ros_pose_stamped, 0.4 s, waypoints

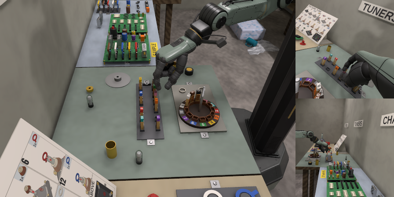R 461 340 83, 10 26 -96, 91 37 19, 0, tips 26 57 145, 27 88 150, 7 43 87, -13 42 77. Camera 454 967 572, 9 -74 -66, -99 -12 1
pose: {position: {x: 0.4614, y: 0.3398, z: 0.0828}, orientation: {x: -0.545, y: -0.827, z: -0.136, w: 0.029}}
gripper: {position: 0.0000}
thumb: {thumb_x: 0.0264, thumb_y: 0.0572, thumb_z: 0.1447}
index: {index_x: 0.0270, index_y: 0.0883, index_z: 0.1496}
middle: {middle_x: 0.0069, middle_y: 0.0430, middle_z: 0.0871}
ring: {ring_x: -0.0132, ring_y: 0.0415, ring_z: 0.0767}

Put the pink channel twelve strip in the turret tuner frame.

pose: {position: {x: 0.4808, y: 0.3438, z: 0.0678}, orientation: {x: -0.642, y: -0.752, z: -0.149, w: 0.021}}
gripper: {position: 0.0001}
thumb: {thumb_x: 0.0264, thumb_y: 0.0571, thumb_z: 0.1447}
index: {index_x: 0.0270, index_y: 0.0883, index_z: 0.1497}
middle: {middle_x: 0.0068, middle_y: 0.0435, middle_z: 0.0868}
ring: {ring_x: -0.0132, ring_y: 0.0412, ring_z: 0.0767}
